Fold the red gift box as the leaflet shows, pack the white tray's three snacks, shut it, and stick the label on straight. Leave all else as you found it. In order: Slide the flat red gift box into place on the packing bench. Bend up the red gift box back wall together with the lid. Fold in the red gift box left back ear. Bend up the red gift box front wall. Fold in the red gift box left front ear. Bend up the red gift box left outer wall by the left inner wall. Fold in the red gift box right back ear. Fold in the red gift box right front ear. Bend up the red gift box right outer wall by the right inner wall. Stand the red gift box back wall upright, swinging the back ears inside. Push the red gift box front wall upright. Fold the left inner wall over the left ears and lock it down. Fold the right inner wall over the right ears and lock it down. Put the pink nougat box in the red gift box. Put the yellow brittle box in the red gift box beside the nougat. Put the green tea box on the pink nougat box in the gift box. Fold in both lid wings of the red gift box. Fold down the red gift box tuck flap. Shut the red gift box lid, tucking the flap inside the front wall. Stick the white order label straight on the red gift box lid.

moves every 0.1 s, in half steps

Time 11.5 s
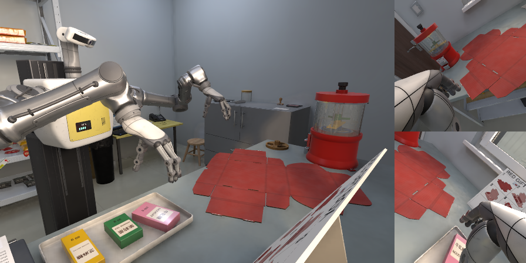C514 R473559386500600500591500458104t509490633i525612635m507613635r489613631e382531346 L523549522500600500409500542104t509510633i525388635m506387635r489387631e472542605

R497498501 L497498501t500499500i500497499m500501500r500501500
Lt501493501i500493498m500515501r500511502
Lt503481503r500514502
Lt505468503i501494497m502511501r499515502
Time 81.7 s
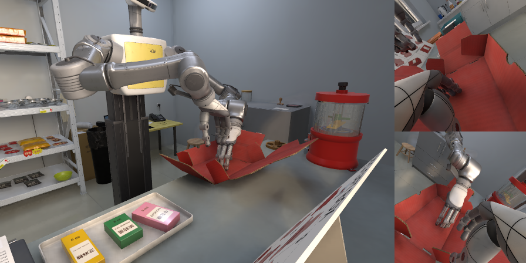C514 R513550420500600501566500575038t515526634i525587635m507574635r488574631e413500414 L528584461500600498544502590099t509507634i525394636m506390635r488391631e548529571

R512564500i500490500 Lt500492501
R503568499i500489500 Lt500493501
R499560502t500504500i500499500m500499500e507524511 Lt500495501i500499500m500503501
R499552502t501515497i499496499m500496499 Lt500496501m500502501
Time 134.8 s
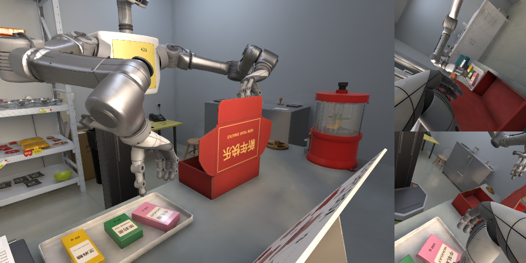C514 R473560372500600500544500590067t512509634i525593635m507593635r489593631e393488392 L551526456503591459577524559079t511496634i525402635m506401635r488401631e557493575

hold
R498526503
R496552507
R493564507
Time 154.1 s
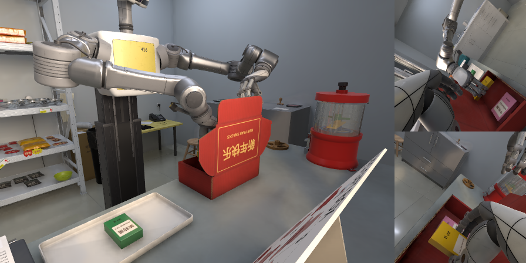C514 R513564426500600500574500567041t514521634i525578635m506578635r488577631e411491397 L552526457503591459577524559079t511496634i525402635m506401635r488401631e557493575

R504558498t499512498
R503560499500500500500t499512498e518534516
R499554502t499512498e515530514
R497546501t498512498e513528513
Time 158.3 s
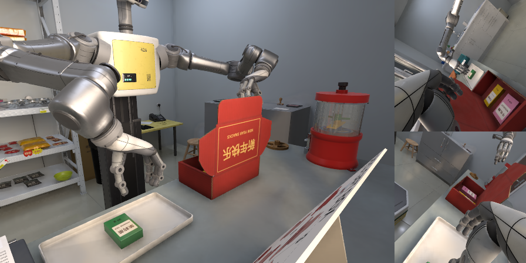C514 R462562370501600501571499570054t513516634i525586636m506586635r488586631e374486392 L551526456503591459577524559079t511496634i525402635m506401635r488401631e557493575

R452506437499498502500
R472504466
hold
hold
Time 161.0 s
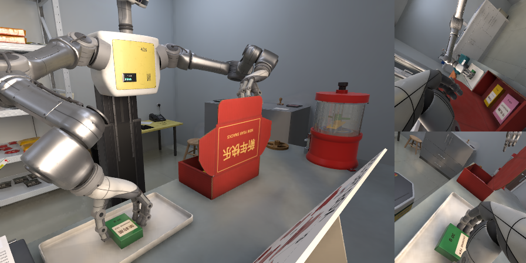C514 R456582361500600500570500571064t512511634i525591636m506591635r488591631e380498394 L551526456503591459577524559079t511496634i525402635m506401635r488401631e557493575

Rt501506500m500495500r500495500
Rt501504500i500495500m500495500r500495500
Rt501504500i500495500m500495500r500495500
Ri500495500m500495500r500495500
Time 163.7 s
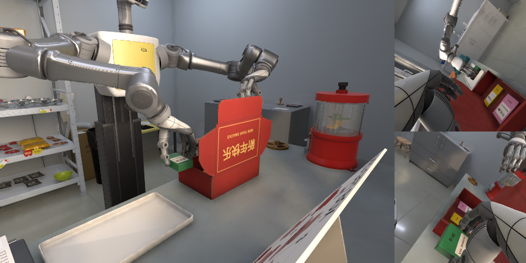C514 R487559409500600500574500568049t513518634i525583635m506583635r488583632e384485391 L551526456503591459577524559079t511496634i525402635m506401635r488401631e557494575

R599500575t500512499e599518512
R596502576t500512499e600518517
R594504577t500512499
R594504577t500512498
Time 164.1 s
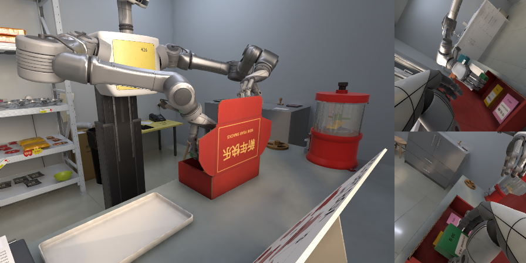C514 R508560425500600500574500568049t513518634i525583635m506583635r488583632e404488394 L552526456503591459577524559079t511496634i525402635m506401635r488401631e557493575

R594504577t500512498
R585506571498502499500t500512498
R573504561t500512498r500498499
R548502541t500512499e553508528
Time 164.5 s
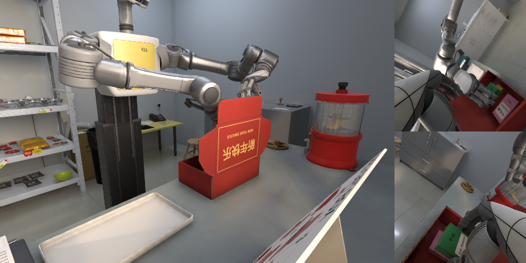C514 R523561438499600500574501567049t513518634i525583635m506583635r488583631e423491402 L552526457503591459577524559079t511496634i525402635m506401635r488401631e557493575

R520500517t500512499i500494500e527500514
Rt500512499
Rt500512498
Rt500512498m500496500
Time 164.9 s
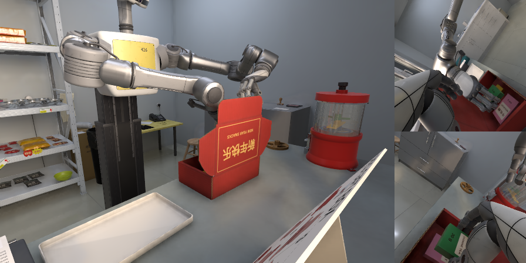C514 R526562440500600500574500567049t513518634i525583636m506583635r488583631e426491403 L551526456503591459577524559079t511496634i525402635m506401635r488401631e557493575

Rt500512498
Rt500512498
R496498500t499512498
Rt499512498
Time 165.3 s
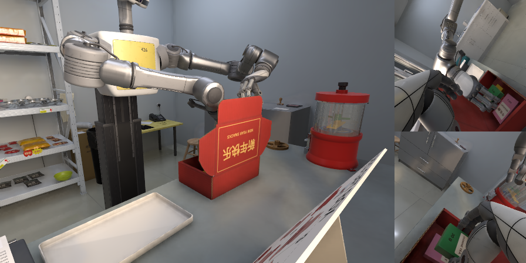C514 R526562441500600500574500567049t513518634i525583636m506583636r488583631e426491403 L552526457502591459577524559079t511496634i525402635m506401635r488401631e557493575

Rt499512498
Rt499512498
Rt499512498
R498502499t499512498
R502524497t499512499
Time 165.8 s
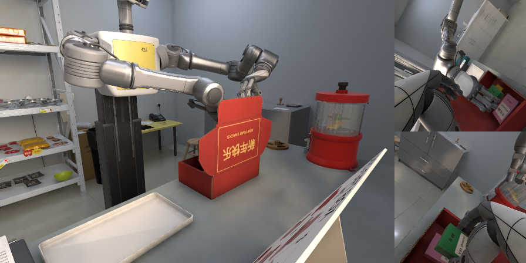C514 R526562440500600500574500567049t513518634i525583636m506583636r488583631e426491403 L552526457503591459577524559079t511496634i525402635m506401635r488401631e557493575

R505548491t499512499
R504558493500502500500t499512499
R499554497t499512498
R497542501t499512498r501499500
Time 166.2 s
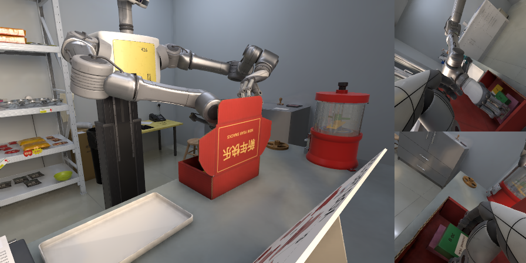C514 R528574439499600500575500566049t513517634i525583636m506583636r488583631e427498406 L552526456503591459577524559079t511496634i525402635m506401635r488401631e557493575

R496528500t499512498
R497514501t499512498r500499500
R497504501t499512498m500496499
Rt499512498
Rt499512498
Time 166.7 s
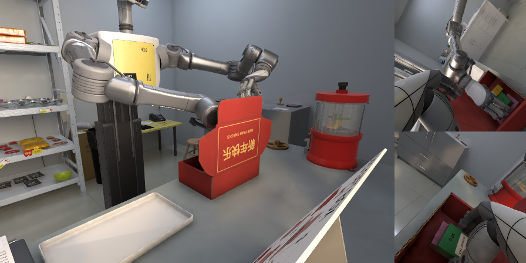C514 R528577439500600500575500566049t513517634i525583636m506583636r489583631e427501407 L552526457503591459577524559079t511496634i525402635m506401635r488401631e557493575

Rt499509499i500495499m500497499
Rt500503500i500498500m500499500r500499500
Rt500499500i500501500m500501500r500501500
hold
Ri500501500m500501500r500502500
Rt500499500i500501500m500501500r500502500
Rt500497500i500503500m500503500r500504500
Rt499495500i500506500m500506500r500505500
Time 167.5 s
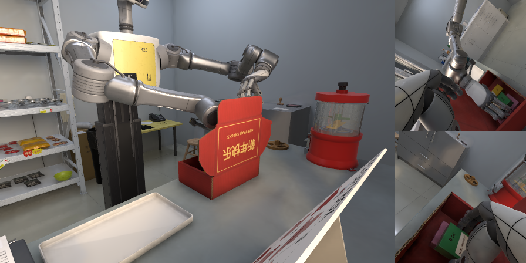C514 R528578439500600500575500566056t513514634i525586636m506586636r489587631e427501407 L552526456503591459577524559079t511496634i525402635m506401635r488401631e557493575

Rt499497500m500505500
Ri500503500
hold
hold
R497492501t500501500
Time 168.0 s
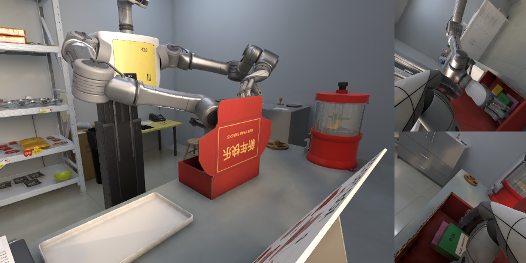C514 R528577439500600500575500566063t512511634i525590636m506590636r488590631e427501407 L552526457503591459577524559079t511496634i525402635m506401635r488401631e557493575

R497462501
R494428499501500498500e496458483
R486408489500500496500
R471408475498500492500
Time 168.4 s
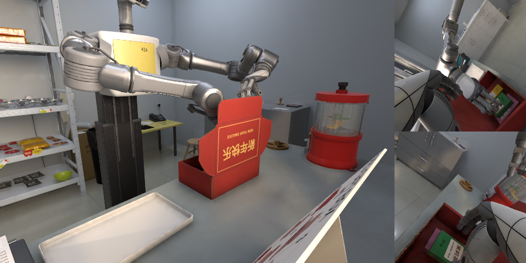C514 R526563437502600500575499566062t512512634i525590636m506590636r488590631e425493404 L552526457502591459577524559079t511496634i525402635m506401635r488401631e557493575

R452418456497498486500
R437428442497498482500
R429434435496498479500e399470461
R428436434496498479500e400472469
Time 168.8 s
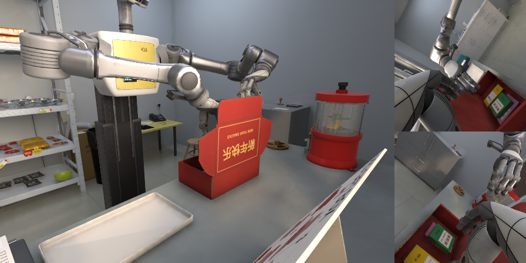C514 R514547425516599496573491568062t512512634i525590636m506590636r489590631e407486395 L552526456502591459577524559079t511496634i525402635m506401635r488401631e557493575

R429436435496498479500e400472476
R431434436496498479500e400474483
R431436436496498479500e403474490
R432438435496498479500
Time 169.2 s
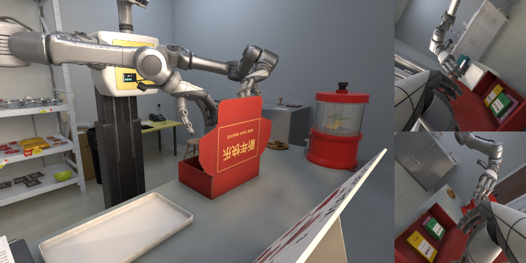C514 R500534412532595494570481569062t512512634i525590636m506590636r489590631e384479391 L552526456502591459577524559079t511496634i525402635m506401635r488401631e557493575

R440444442497498482500
R451454453498498485500
R471474475
R489490491499500497500
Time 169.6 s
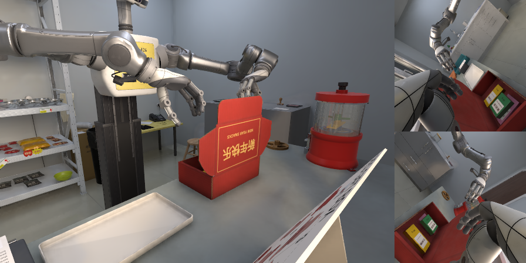C514 R492526403541591493567476570062t512512634i525590636m506590636r489590631e370476391 L551526456503591459577524559079t511496634i525402635m506401635r488401631e557494575

hold
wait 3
R498498503
R498498503
hold
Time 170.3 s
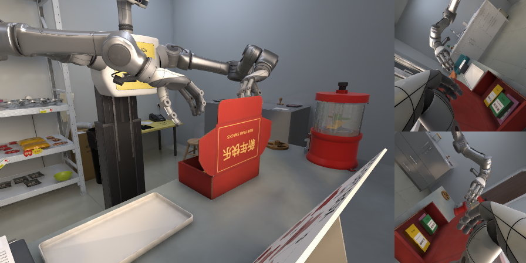C514 R492526403541591493567476570062t512512634i525590636m506590636r489590631e370476391 L551526456503591459577524559079t511496634i525402635m506401635r488401631e557494575

hold
R513500494498484499500t499496500i500503500m500503500r500504500 L504500486499516497500
R527502486496468500500t499493500i500507500m500507500r500507500 L510502469498532496500
R537504483495460497500t499492500i500508500m500508500r500508500 L514504459498540496500
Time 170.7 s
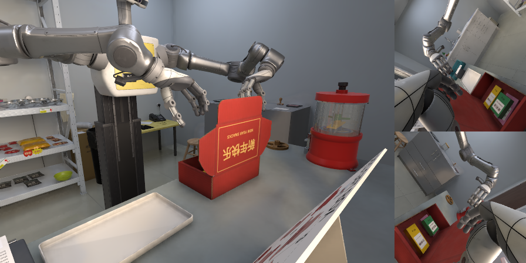C514 R495526402542591496559477577068t512509634i525593636m507593636r488594631e375479391 L552526453499591458584524549079t511496634i525402635m506401635r488401631e557495568

R538504484495460497500 L515504460496540495500
R534502486495460497500r500503500 L511500462497540493500
R532502489494462499500e591516509 L509502466497538493500
R530518493494468499500e584514512 L506518468499532494500
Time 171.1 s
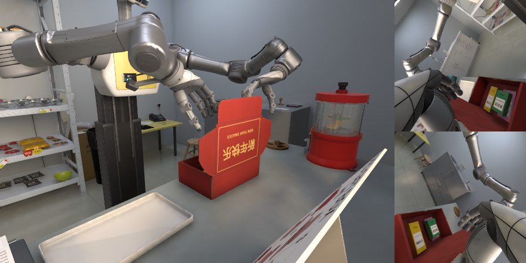C514 R504527398544590506530479593079t511504634i525599636m507599636r488599631e391485392 L556527444489590457596521519079t511496634i525402635m506401635r488401631e555494549

R528536496497478498500e572520514 L501536472499522497500
R520544503498496499500 L495544481499504497500
R510540506500514500500 L491538492500486500500
R499520513503528502500 L488520504502472504500
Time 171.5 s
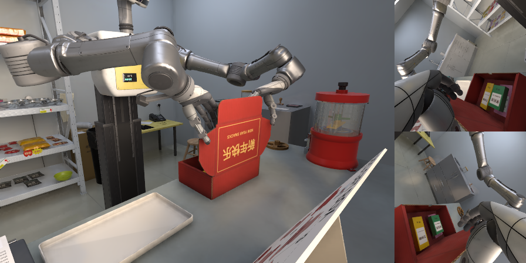C514 R508537398544590506530479593079t511504634i525599636m507599636r488599631e398489393 L555536440489590457596521519079t511497634i525402635m506401635r488401631e552497542

R492502516507534504500 L485504512503464507500
R490496520510538506500 L483496513506462509500e510508548
R492494521513538506500 L482494510509462512500
R495494520517536506500e473486495 L480494506508464517500
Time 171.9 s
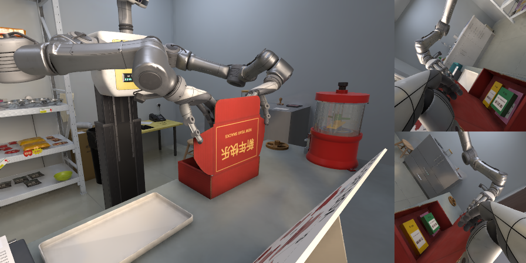C514 R507536402541591502555474579080t511503634i525599636m507599636r489599631e389488392 L552536442493592460585526545079t511497634i525402635m506401635r489401631e554499553

R498494522521534504500e479486496 L476494504506466520500
R500492526524534499500 L474492505501466524500r500499500
R501490529525532494500 L472490504496468526500
R503488530526526488500 L471490501489474529500
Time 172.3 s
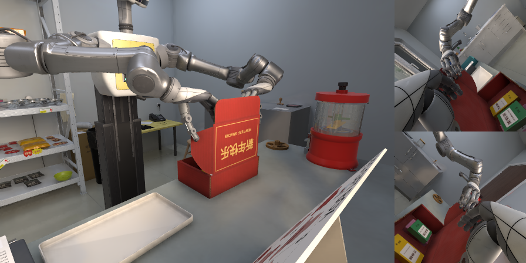C514 R507535407541591507570463562081t511501634i525599636m507599636r490598631e383486391 L547535442488591460569537562081t511499634i525402635m506401635r489401631e555502561

R505488529527520479500t500503500r498501500 L471488498484480530500
R509490527527516475500t500506501i499499500m500499500r499498500 L473490495478484531500t501496501r499499500
R513490525527510472500t501511501i499497500m500498500r500495500 L473490490474490531500t501495501
R519490523528502470500t501516501i499494500m500497500 L476492485472498530500t501494501
